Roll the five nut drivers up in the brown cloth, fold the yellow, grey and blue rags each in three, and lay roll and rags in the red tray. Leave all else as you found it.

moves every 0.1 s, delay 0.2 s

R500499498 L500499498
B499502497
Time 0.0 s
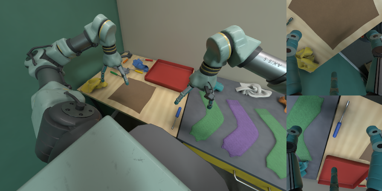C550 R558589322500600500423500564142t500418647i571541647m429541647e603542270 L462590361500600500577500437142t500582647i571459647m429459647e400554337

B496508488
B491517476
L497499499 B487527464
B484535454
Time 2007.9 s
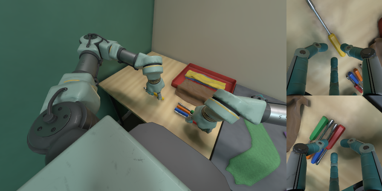C551 R568610301517596524446530422032t500476647i521512646m479512646e620544256 L523610346519596522561471573033t500524647i521488647m479488647e447547359

R499501499 L501501500
R499503500500501500500 L501503501
R499505500 L501505502
R500506500500502500500 L500506502
R500507500 L500506502
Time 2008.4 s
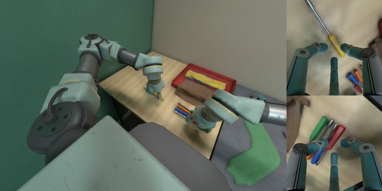C551 R568611302517596524445530422032t500476647i521512646m479512646e619544256 L523611346519596522561471573033t500524647i521488647m479488647e447548359

R500507501500502500500 L501507502
R501507501 L502507502
R501507501 L502507501
R501506500 L501505500
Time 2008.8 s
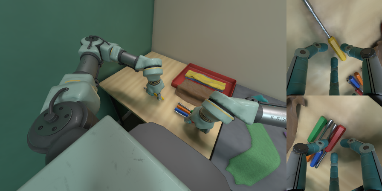C551 R568614302518596523443529423032t500476647i521512646m479512646e619546257 L523614347519596522561471573033t500524647i521488647m479488647e447549359

R501504500 L501504500
hold
hold
hold
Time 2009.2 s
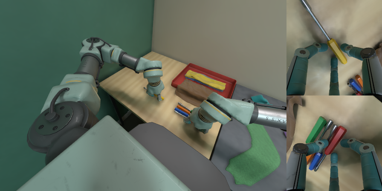C551 R568616303518596523443529423032t500476647i521512646m479512646e619548257 L524616348519596522561471573033t500524647i521488647m479488647e447551359

Rt500504500i497498500m503498500 Lt500495500i496502500m504502500
Rt500505500m504498500
Rt500505500i497498500m504498500 Lt500495500i495502500m505503500
R500499499t500505500i496498500m504498500 Lt500495500i495503500m505503500
Rt500499500m504497500 Lt500499500i495503500m505503500
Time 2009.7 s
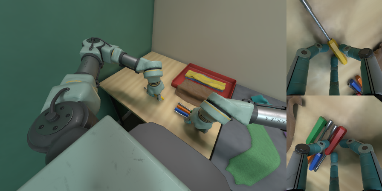C551 R568616303518596523443529423026t500480647i519511646m482511647e619548257 L524616348519596522561471573026t500520647i518489647m482489647e448551359

Ri496498501m505497500 Li495503500m505503500
Ri496497500m505497499 Li494504499m506504499
Ri496497500m505496499 Li494504499m506504499
Ri495497499m505496499 Li494504499m506504499
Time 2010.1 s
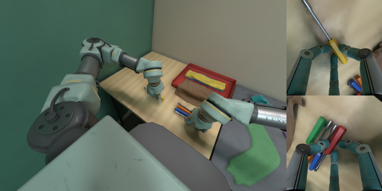C551 R568616303518596523443529423021t500479647i515509647m485509647e619548257 L524616348519596522561470573020t500521648i515491647m486491648e448551359

Ri495497500m505497500 Li495504499m506504499
Ri495497500m505497500 Li494504499m506504499
Ri496497500m505496499 Li494504499m506504499
Ri495497499m506495499 Li494504499m506504499
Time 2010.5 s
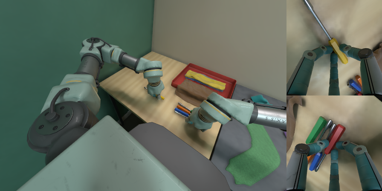C551 R568616303518596523443529423016t500478647i511506647m489507648e619548257 L524616348519596522561470573014t500522648i510493647m490493648e448551359

Ri494496499m506495499 Lt500493498i496504497m505504497
Rt500505498i495497497m505496497 Lt500488495i490507493m510507492
Rt500511495i490494493m510493492 Lt500484493i485510489m516510488
Rt500515494i485491489m516490488 Lt500483492i484510488m516510488
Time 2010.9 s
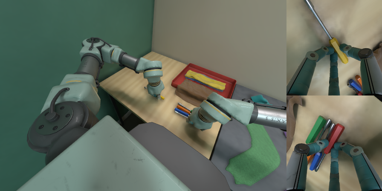C551 R568616303518596523443529423010t500477647i507504647m493505648e619548257 L524616348519596522561470573010t500522648i507495647m493495648e448551360

Rt500515493i485491489m515490488 Lt500484493i485510489
Rt500514494m515490489 Lt500485493
Lm515511489
hold
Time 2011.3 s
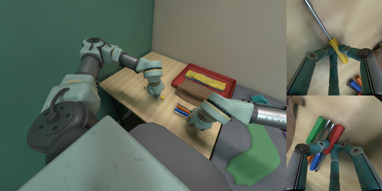C551 R568616303518596523443529423007t500480646i506504646m494505646e619548257 L524616348519596523561470573008t500520647i506495647m494495646e448551359

hold
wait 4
R500497498 L500497499
R500495498 L500494499
R500492498 L500491499
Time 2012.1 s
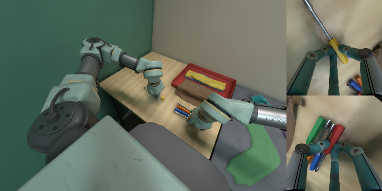C551 R568616303518596523443529423007t500480646i506505646m494505646e619548257 L524616348519596523561470573007t500519647i506495647m494495646e447551359

R499490498 L500489499
R499489498 L500489499
R499489498 L500489498
R499491498 L500491498
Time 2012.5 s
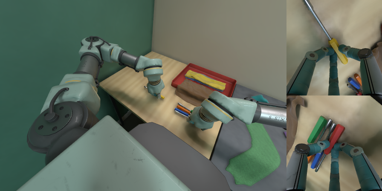C551 R568614302518596523443529423007t500480646i506505646m494505646e619547257 L524614348519596522561470573007t500519647i506494647m494494647e447550359

R499492498 L500492499
L501495499
hold
hold
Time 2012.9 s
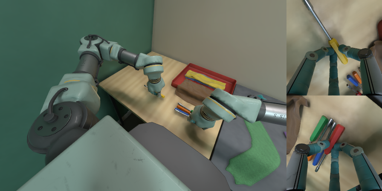C551 R568611302518596523443529423007t500480646i506505646m494505646e619545257 L524611348519596522561471573007t500519647i506494647m494494647e447548359

hold
R501495498 L501494499
R502490497 L503490499
R504486496 L505485500
R504485495 L506484500
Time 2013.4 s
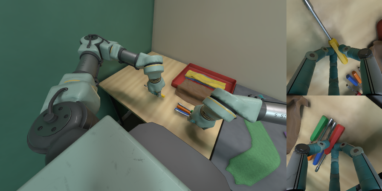C551 R568610302518596523443529423007t500480646i506505646m494505646e619544257 L524611348519596522561471573007t500519647i506494647m494494647e447548359

R504484495 L506483500
R505484496 L507484500
R508485497 L511486500500499501500
R511488497 L516488500499499501500
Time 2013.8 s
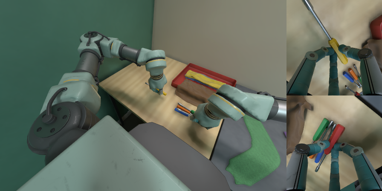C551 R569606301518596523443529423007t500480646i506505646m494505646e620541255 L526605349519596522561470573007t500519647i506494647m494494647e449545359

R517491497 L524492498498500502500
R521494498501499501500 L530495498
R524495499 L534496497498500502500
R525496499 L535497497498500502500
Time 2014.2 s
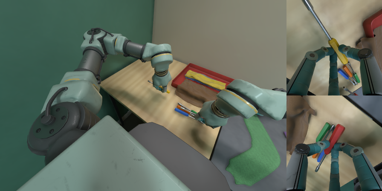C551 R573601300518596523443529423007t500480646i506505646m494505646e622538251 L531602349518596521561472574007t500519647i506494647m494494647e455543360

R525496499 L535497497497500502500
R525496499 L535497497497500502500
R525496499 L535496498498500502500
R525495499500499500500 L535496498498500502500
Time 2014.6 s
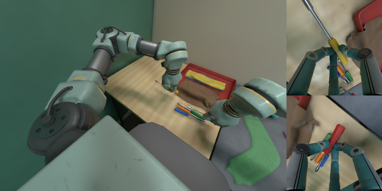C551 R582600300517596524444529423007t500480646i506505646m494505646e626538243 L543601348515597518562476575007t500519647i506494647m494494647e468542360

R525495499 L535497498498500502500
R525495499 L535497497497500502500
R524496500501500501500 L535497497
R524496500 L534497498498500501500
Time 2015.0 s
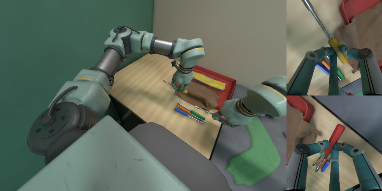C551 R591599300516596524444529422007t500480646i506505646m494505646e630537236 L556600348512598515563481575007t500519646i506494647m494494647e481541359

R525496500 L534497498498501502500
R524495499501499500500 L534497498497500502500
R524495499 L535496498497500502500
R522496499 L533497498497500502500
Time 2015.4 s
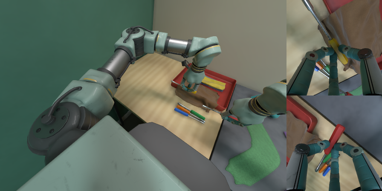C551 R600598301515596525444529422007t500480646i506505646m494505646e632538230 L569600347510599512563485576007t500519646i506494647m494494647e494540355

R517496500 L530499499498500502500
R510497500 L526501501498500502500
R504497500 L524503503497500502500
L522505504496500502500
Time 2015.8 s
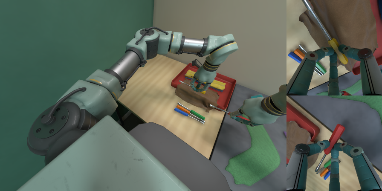C550 R604598303515596525444529422007t500480646i506505646m494505646e629539227 L577600349506599508565490576007t500519646i506494647m494494647e503540352

L522506504496500502500
L521506504497501503500
L517507503498501502500
R499499499 L511509501498500502500
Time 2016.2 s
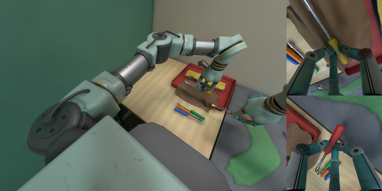C550 R606598303515596525444529423007t500480646i506505646m494505646e630539226 L586602350503600503565496576007t500519646i506494647m494494647e513542346

L505510500
L501510499
L499510499
L498511499
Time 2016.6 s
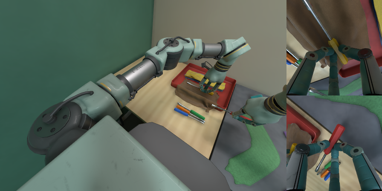C550 R606598303515596525444530423007t500480646i506505646m494505646e629539226 L591606351500600500565500576007t500519646i506494647m494494647e521544340

L497510499
L497509499
L497506498
L497505498
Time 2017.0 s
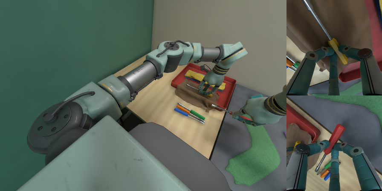C550 R606598303515596525444530423007t500480646i506505646m494505646e630539226 L592610351500600500565500576007t500519646i506494647m494494647e522547340

L497504498
L497504499
L498504498
L498503498
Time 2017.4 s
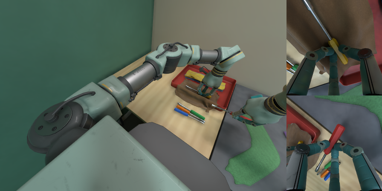C550 R606598303515596525444530423007t500480646i506505646m494505646e630539226 L591613351500600500565500576007t500519646i506494647m494494647e521549340

hold
hold
L498499500
hold
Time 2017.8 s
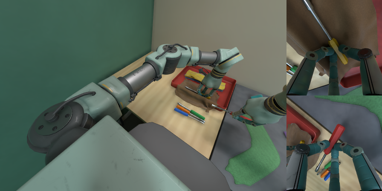C550 R606598303515596525444529423007t500480646i506505646m494505646e630539226 L591614350500600500565500576007t500519646i506494647m494494647e521550340

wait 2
R498498500 L497498499
R497498501 L496498499
hold
L497498500
hold
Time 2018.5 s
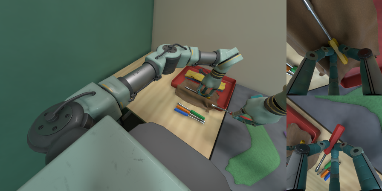C550 R605598303515596525444529423007t500480646i506505646m494505646e629539226 L591614350500600500565500576007t500519646i506494647m494494647e520550341

hold
Lt500487494i487510490m513510490
L498499500t500492497i496505495m504505495
Lt500498499i507498499m493499499
Lt500501500i511496500m488496500
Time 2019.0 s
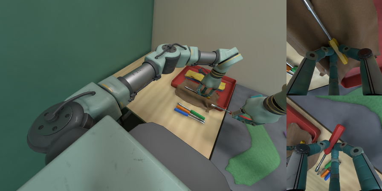C550 R605598303515596525444530423007t500480646i506505646m494505646e629539227 L591614350500600500565500576008t500519646i506494647m494494647e520550341

Li511497501
Li510497501m490497501
Li504499500m496498500
Lm499500500
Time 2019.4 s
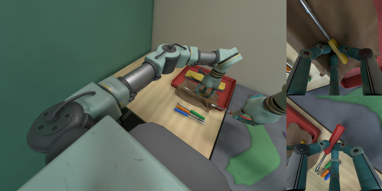C550 R605598303515596525444530423007t500480646i506505646m494505646e629539227 L591614350500600500565500576022t500520646i516491646m484491646e520550341

Li499500500
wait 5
L499494500t500503500i502499500m498498500
L499490500
L499485500i502499500
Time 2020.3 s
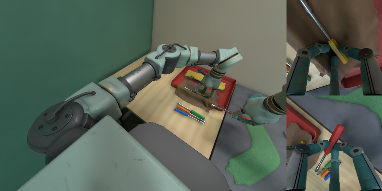C550 R605598303515596525444530423007t500480646i506505646m494505646e629539227 L591614350500600500565500576025t500520646i517490646m482490646e520550341

L498484500
L498483500
L498482500
L497483498
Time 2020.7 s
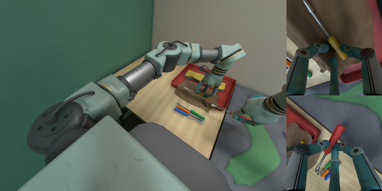C550 R605598303515596525444530423007t500480646i506505646m494505646e629539227 L591610351500600500565500576030t500523647i519489646m480488646e520547341

L494484496501500499500
L488486492502500498500
L482488488504499497500
L476492483505498496500
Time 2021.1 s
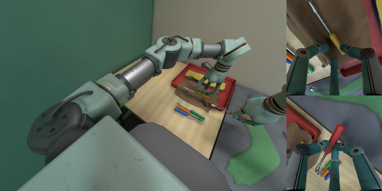C550 R605598303515596525444529423007t500480646i506505646m494505646e629539227 L590604350501600501565499576030t500523647i519489646m480488646e520543341

L473495480505498495500
L470497478506498495500
L470498478506498495500
L470497478506498496500
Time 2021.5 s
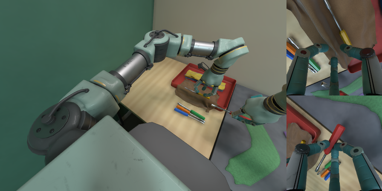C550 R605598303515596525444530423007t500480646i506505646m494505646e629539227 L582602344506600507563491577030t500523647i519489646m480488646e510541348

L471497478505497496500
L471497478505497496500
L471498477506498495500
L472500478506498496500
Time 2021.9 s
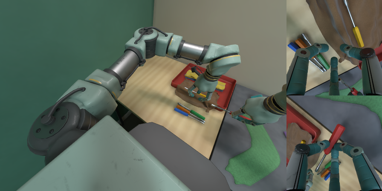C550 R605598303515596525444530423007t500480646i506505646m494505646e630539227 L572601337511598515560481578030t500523647i520489646m480488646e501540354

L474501478505498496500
L476503479504498497500
L478504479504499497500
L479505479504499497500
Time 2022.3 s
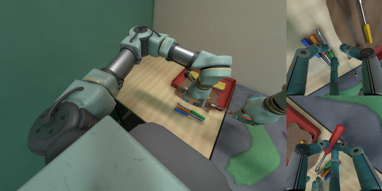C551 R609597301515596526445530422007t500480646i506505646m494505646e634538225 L566601327517596523556472578030t500523647i520489646m480488646e499539353

L479505478504498497500
L479505478504498498500
L479506479504498498500
L483507483503499498500
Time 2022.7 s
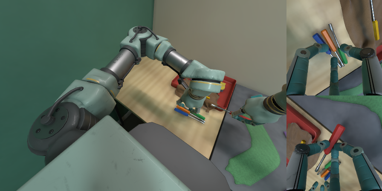C550 R605598304515596525444529423007t500480646i506505646m494505646e630539227 L555603322520594528554466577030t500523647i520489646m480488646e495539356

L487508487503499498500
L493510494
L498511499
L500511503
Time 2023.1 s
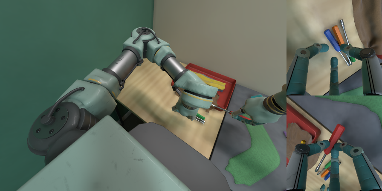C550 R605598304515596525444530423007t500480646i506505646m494505646e630539227 L550606317522592532551461576030t500523647i520489646m480488646e498540355

L501509503
L500505502
hold
hold
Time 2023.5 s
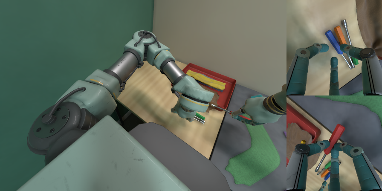C550 R605598304515596525444529423007t500480646i506505646m494505646e630539227 L550610317522592533551461576030t500523647i520489646m480488646e499543355

hold
hold
hold
L500499500
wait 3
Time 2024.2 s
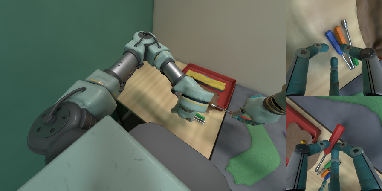C550 R605598304515596525444530423007t500480646i506505646m494505646e630539227 L550611318522592533551461576030t500523647i520489646m480488646e499543355

L499501500
L499503501
L499505502499500500500
L499506502
L499507502499500501500
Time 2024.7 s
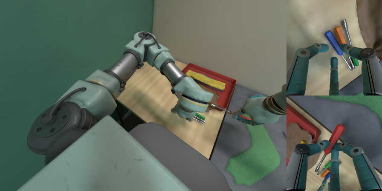C550 R605598304515596525444530423007t500480646i506505646m494505646e630539227 L550612318522592533551461576030t500523647i520489646m480488646e499544355

L500507502
L500507502
L501506502
L500505502
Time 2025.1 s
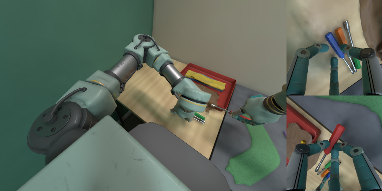C550 R605598304515596525444530423007t500480646i506505646m494505646e630539227 L551615319521593532552462577030t500523647i520489646m480488646e498546356

L500503501
L500502500
hold
hold
